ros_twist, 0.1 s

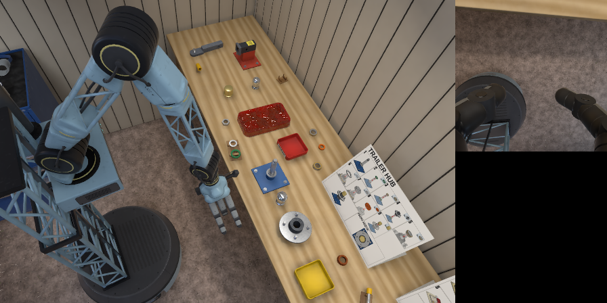R 479 -264 1053, 14 -12 -98, -8 -99 11, 60, tips 0 -43 176, 30 124 158, 0 40 178, -30 123 159. Base. Camera 250 -709 2212, 26 46 -85, 89 -45 3

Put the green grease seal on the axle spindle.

twist: {linear: {x: 0.220, y: 0.106, z: -0.013}, angular: {x: -0.05, y: -0.56, z: 0.26}}
gripper: {position: 0.060}
thumb: {thumb_x: 0.000, thumb_y: 0.000, thumb_z: 0.000}
index: {index_x: 0.000, index_y: 0.000, index_z: 0.000}
middle: {middle_x: 0.000, middle_y: 0.000, middle_z: 0.000}
ring: {ring_x: 0.000, ring_y: 0.000, ring_z: 0.000}
cmd_vel: {linear: {x: 0.000, y: 0.000}, angular: {z: 0.00}}
